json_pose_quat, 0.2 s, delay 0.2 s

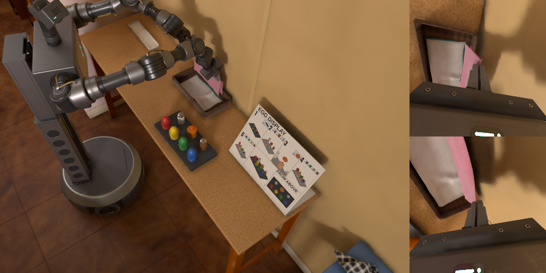R 772 -117 182, 39 14 -91, 86 31 41, 2. L 702 76 181, 39 15 -91, 86 30 41, 2. Camera 373 -1349 1486, 15 56 -82, 97 -25 1
{"right": {"position": [0.772, -0.117, 0.182], "rotation": [0.120, 0.562, 0.800, 0.173], "gripper": 0.002}, "left": {"position": [0.702, 0.076, 0.181], "rotation": [0.118, 0.564, 0.798, 0.175], "gripper": 0.002}}

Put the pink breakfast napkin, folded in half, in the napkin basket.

{"right": {"position": [0.792, -0.112, 0.160], "rotation": [0.130, 0.556, 0.800, 0.184], "gripper": 0.000}, "left": {"position": [0.720, 0.079, 0.160], "rotation": [0.126, 0.558, 0.798, 0.188], "gripper": 0.004}}
